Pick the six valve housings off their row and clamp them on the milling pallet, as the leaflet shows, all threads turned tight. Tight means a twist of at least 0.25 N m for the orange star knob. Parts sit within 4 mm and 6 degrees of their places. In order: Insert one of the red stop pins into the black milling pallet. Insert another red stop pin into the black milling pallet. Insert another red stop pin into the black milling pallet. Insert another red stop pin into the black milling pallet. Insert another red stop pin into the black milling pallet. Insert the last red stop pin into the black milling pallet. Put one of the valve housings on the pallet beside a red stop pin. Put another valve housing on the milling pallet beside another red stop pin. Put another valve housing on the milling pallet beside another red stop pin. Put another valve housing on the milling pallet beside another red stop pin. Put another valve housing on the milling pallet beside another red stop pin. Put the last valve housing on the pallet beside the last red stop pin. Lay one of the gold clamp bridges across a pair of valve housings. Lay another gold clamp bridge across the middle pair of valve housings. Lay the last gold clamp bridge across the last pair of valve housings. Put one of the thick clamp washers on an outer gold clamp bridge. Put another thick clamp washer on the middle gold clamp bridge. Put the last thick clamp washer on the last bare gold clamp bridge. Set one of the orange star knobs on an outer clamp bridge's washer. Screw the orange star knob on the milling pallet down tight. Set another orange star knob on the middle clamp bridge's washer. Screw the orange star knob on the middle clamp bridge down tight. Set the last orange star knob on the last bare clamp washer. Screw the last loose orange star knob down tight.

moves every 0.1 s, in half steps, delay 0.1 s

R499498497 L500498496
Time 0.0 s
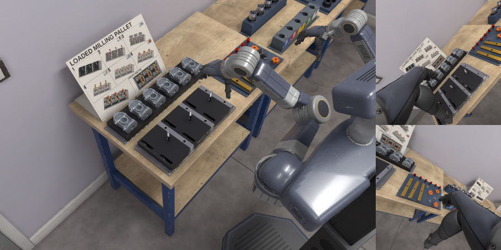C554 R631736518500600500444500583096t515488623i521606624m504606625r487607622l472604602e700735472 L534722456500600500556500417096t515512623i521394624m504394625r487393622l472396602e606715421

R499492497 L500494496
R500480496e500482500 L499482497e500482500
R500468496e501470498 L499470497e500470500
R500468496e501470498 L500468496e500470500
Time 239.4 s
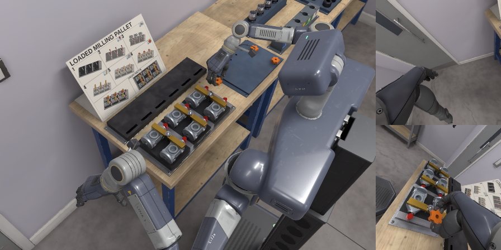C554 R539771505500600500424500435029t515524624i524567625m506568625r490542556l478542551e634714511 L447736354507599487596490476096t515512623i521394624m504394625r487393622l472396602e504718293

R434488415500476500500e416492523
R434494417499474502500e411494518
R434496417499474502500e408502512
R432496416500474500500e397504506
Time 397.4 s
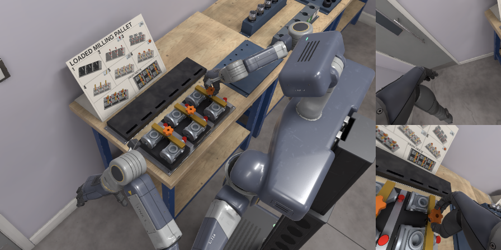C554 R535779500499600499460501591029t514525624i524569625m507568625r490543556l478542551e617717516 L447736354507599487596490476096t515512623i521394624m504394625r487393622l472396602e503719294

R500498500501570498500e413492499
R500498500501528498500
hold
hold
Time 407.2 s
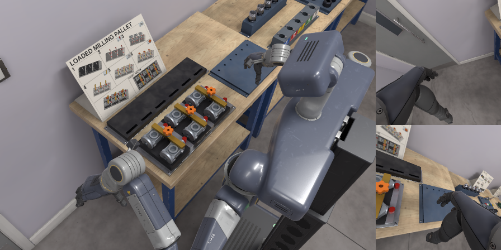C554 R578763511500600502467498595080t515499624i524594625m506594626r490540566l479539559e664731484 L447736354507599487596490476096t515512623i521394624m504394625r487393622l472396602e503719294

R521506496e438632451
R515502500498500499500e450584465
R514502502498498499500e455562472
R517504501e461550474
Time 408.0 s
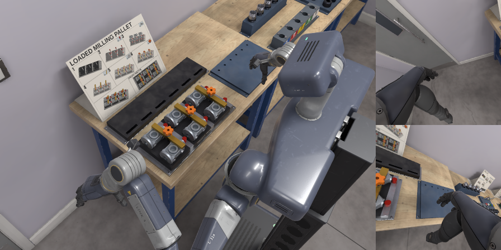C554 R585764511500600501466500594080t515499624i524594625m506594626r490540566l479539559e645769469 L447736354507599487596490476096t515512623i521394624m504394625r487393622l472396602e503719294

R571500518500486500500e429558447
R583502519500484500500e439542460
R582502518500484500500e465520480
R568502514501486498500e484508497
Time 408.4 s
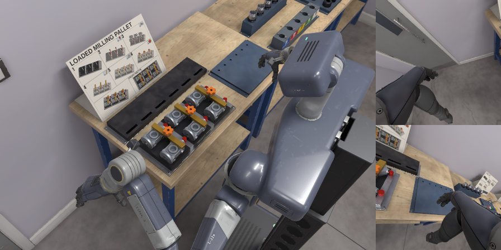C554 R597764514499600500457500590080t515499624i524594625m506594626r490540566l479539559e634779460 L447736354507599487596490476096t515512623i521394624m504394625r487393622l472396602e503719294

R550500511501490498500e491502505
R525500507e495500507
R510498502500498500500e498498504
hold
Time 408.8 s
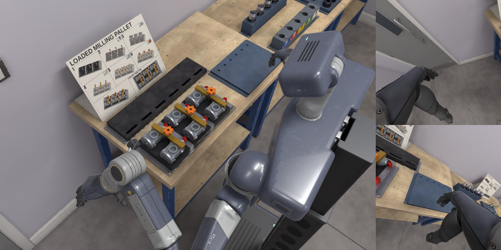C554 R608764517500600500450500587080t515499624i524594625m506594626r490540566l479539559e631780460 L447736354507599487596490476096t515512623i521394624m504394625r487393622l472396602e503719294

hold
hold
hold
hold
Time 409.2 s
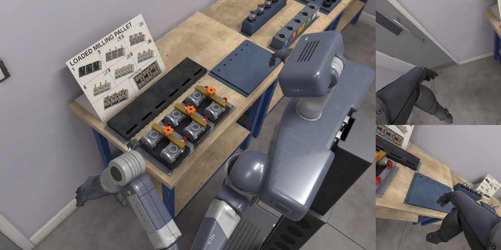C554 R608764517500600500450500587080t515499624i524594625m506594626r490540566l479539559e631780460 L447736354507599487596490476096t515512623i521394624m504394625r487393622l472396602e503719294

hold
hold
hold
hold
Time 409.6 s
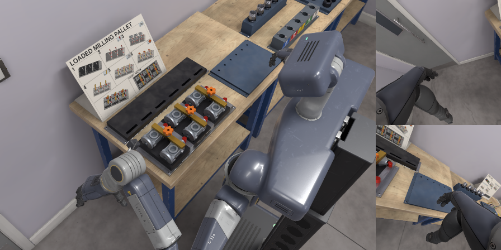C554 R608764517500600500450500587080t515499624i524594625m506594626r490540566l479539559e631780460 L447736354507599487596490476096t515512623i521394624m504394625r487393622l472396602e503719294

done
